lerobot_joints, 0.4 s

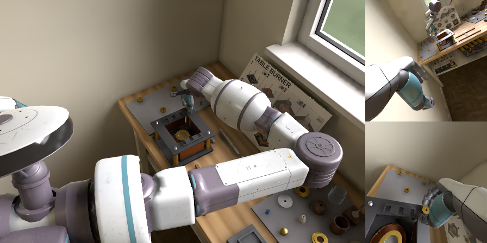R joints 98 89 -76 123 63 -58 43, 610 -454 137, -1 -1 -100, 100 -2 0, 27, tips 21 34 153, 34 81 154, 9 82 154. L joints 121 75 -83 137 97 -60 4, 501 178 255, 1 -1 -100, -50 86 -1, 58, tips 21 -19 153, 30 -97 154, 6 -97 155. Torso joints 451. Base. Camera -311 -256 1100, 65 -12 -75, -19 -98 0
{"right_j1.pos": 97.9, "right_j2.pos": 89.4, "right_j3.pos": -76.2, "right_j4.pos": 123.4, "right_j5.pos": 63.2, "right_j6.pos": -57.6, "right_j7.pos": 42.7, "right_grip.pos": 23, "right_thumb_x.pos": 20.9, "right_thumb_y.pos": 34.2, "right_thumb_z.pos": 152.9, "right_index_x.pos": 34.3, "right_index_y.pos": 81.4, "right_index_z.pos": 154.1, "right_middle_x.pos": 8.7, "right_middle_y.pos": 82.0, "right_middle_z.pos": 153.9, "left_j1.pos": 121.4, "left_j2.pos": 74.6, "left_j3.pos": -82.7, "left_j4.pos": 136.9, "left_j5.pos": 97.5, "left_j6.pos": -60.0, "left_j7.pos": 3.8, "left_grip.pos": 49, "left_thumb_x.pos": 21.5, "left_thumb_y.pos": -19.0, "left_thumb_z.pos": 153.3, "left_index_x.pos": 29.8, "left_index_y.pos": -97.4, "left_index_z.pos": 154.4, "left_middle_x.pos": 6.0, "left_middle_y.pos": -97.2, "left_middle_z.pos": 154.6, "t1.pos": 451.0, "forward.pos": 0.0, "left.pos": 0.0, "turn_left.pos": 0.0}

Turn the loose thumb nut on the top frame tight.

{"right_j1.pos": 96.3, "right_j2.pos": 89.5, "right_j3.pos": -74.5, "right_j4.pos": 114.6, "right_j5.pos": 93.1, "right_j6.pos": -49.3, "right_j7.pos": -8.3, "right_grip.pos": 23, "right_thumb_x.pos": 21.0, "right_thumb_y.pos": 34.0, "right_thumb_z.pos": 153.0, "right_index_x.pos": 33.8, "right_index_y.pos": 81.9, "right_index_z.pos": 154.1, "right_middle_x.pos": 8.7, "right_middle_y.pos": 81.3, "right_middle_z.pos": 153.8, "left_j1.pos": 121.4, "left_j2.pos": 74.5, "left_j3.pos": -82.7, "left_j4.pos": 136.9, "left_j5.pos": 97.5, "left_j6.pos": -60.0, "left_j7.pos": 3.8, "left_grip.pos": 49, "left_thumb_x.pos": 21.6, "left_thumb_y.pos": -19.0, "left_thumb_z.pos": 153.3, "left_index_x.pos": 30.3, "left_index_y.pos": -97.7, "left_index_z.pos": 154.8, "left_middle_x.pos": 6.0, "left_middle_y.pos": -96.9, "left_middle_z.pos": 154.1, "t1.pos": 451.0, "forward.pos": 0.0, "left.pos": 0.0, "turn_left.pos": 0.0}
